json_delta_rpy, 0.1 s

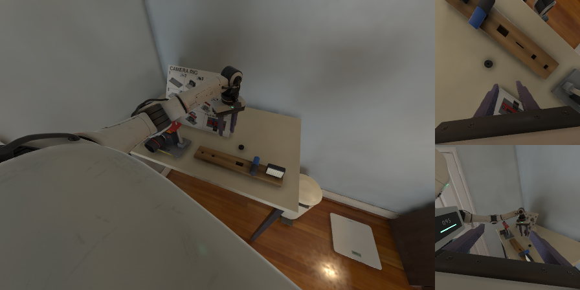R 434 -165 1195, 2 100 -7, 94 -4 -34, 128. L 569 337 883, -1 3 -100, -88 47 2, 50. Base. Head 38 48. Camera 132 49 1362, 53 41 -74, 62 -79 0

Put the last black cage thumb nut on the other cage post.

{"left": {"position": {"x": 3.6, "y": -19.6, "z": -6.5}, "rotation": {"roll": -0.3, "pitch": 0.1, "yaw": 1.1}}}
